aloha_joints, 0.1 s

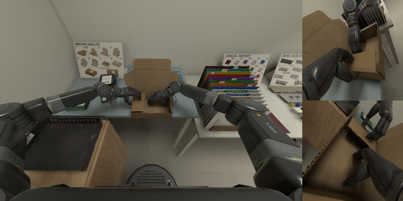R joints 68 27 -84 74 95 -48 -50, 522 -42 15, 12 0 -99, 10 100 1, 95, tips 15 -8 124, 21 102 125, 4 103 125, -13 104 122, -28 103 103. L joints 71 48 -87 96 95 -30 -25, 504 110 80, 13 -21 -97, -47 85 -25, 50, tips 15 -18 124, 21 -82 125, 4 -84 125, -13 -85 121, -27 -87 109. Torso joints 372. Base. Head 0 49. Camera 69 1 587, 66 0 -75, 0 -100 0
[1.232, 0.843, -1.518, 1.669, 1.651, -0.531, -0.434, 0.52, 0.015, -0.018, 0.124, 0.021, -0.082, 0.125, 0.004, -0.084, 0.125, -0.013, -0.085, 0.121, -0.027, -0.087, 0.109, 1.181, 0.472, -1.463, 1.292, 1.660, -0.841, -0.870, 0.99, 0.015, -0.008, 0.124, 0.021, 0.102, 0.125, 0.004, 0.103, 0.125, -0.013, 0.104, 0.122, -0.028, 0.103, 0.103, 0.372, 0.000, 0.000, 0.000, 0.001, 0.851]

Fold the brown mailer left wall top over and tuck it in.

[1.145, 0.763, -1.348, 1.474, 1.968, -0.772, -0.915, 0.45, 0.015, -0.012, 0.124, 0.021, -0.081, 0.125, 0.004, -0.082, 0.126, -0.013, -0.082, 0.121, -0.027, -0.085, 0.109, 1.178, 0.464, -1.473, 1.277, 1.656, -0.851, -0.870, 0.99, 0.015, -0.008, 0.124, 0.021, 0.102, 0.125, 0.004, 0.103, 0.126, -0.013, 0.104, 0.122, -0.028, 0.102, 0.104, 0.371, 0.000, 0.000, 0.000, 0.002, 0.850]
